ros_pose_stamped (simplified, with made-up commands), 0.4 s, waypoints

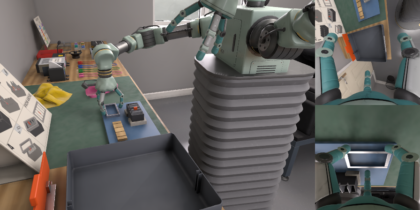R 584 -128 41, 0 0 -100, -33 -95 0, 91, tips 0 -53 147, 47 27 146, -47 27 147. L 307 249 394, 40 -16 -90, -85 -43 -30, 142, tips 0 82 147, 71 -41 147, -71 -41 147. Base. Camera 489 844 513, -12 -89 -44, -99 13 1
right_pose: {position: {x: 0.5838, y: -0.1281, z: 0.0406}, orientation: {x: -0.986, y: 0.165, z: 0.000, w: 0.002}}
right_gripper: {position: 0.0913}
right_thumb: {thumb_x: 0.0000, thumb_y: -0.0533, thumb_z: 0.1469}
right_index: {index_x: 0.0466, index_y: 0.0266, index_z: 0.1463}
right_middle: {middle_x: -0.0468, middle_y: 0.0270, middle_z: 0.1466}
left_pose: {position: {x: 0.3075, y: 0.2488, z: 0.3941}, orientation: {x: -0.818, y: 0.530, z: -0.218, w: 0.043}}
left_gripper: {position: 0.1421}
left_thumb: {thumb_x: 0.0000, thumb_y: 0.0820, thumb_z: 0.1466}
left_index: {index_x: 0.0711, index_y: -0.0410, index_z: 0.1465}
left_middle: {middle_x: -0.0711, middle_y: -0.0410, middle_z: 0.1465}
base: {forward: 0.0000, left: 0.0000, turn_left: 0.000}

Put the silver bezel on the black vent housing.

right_pose: {position: {x: 0.5835, y: -0.1277, z: 0.0296}, orientation: {x: -0.986, y: 0.164, z: -0.001, w: 0.002}}
right_gripper: {position: 0.0797}
right_thumb: {thumb_x: 0.0000, thumb_y: -0.0474, thumb_z: 0.1469}
right_index: {index_x: 0.0416, index_y: 0.0246, index_z: 0.1463}
right_middle: {middle_x: -0.0409, middle_y: 0.0239, middle_z: 0.1466}
left_pose: {position: {x: 0.3074, y: 0.2487, z: 0.3943}, orientation: {x: -0.818, y: 0.530, z: -0.218, w: 0.043}}
base: {forward: 0.0001, left: 0.0001, turn_left: 0.000}
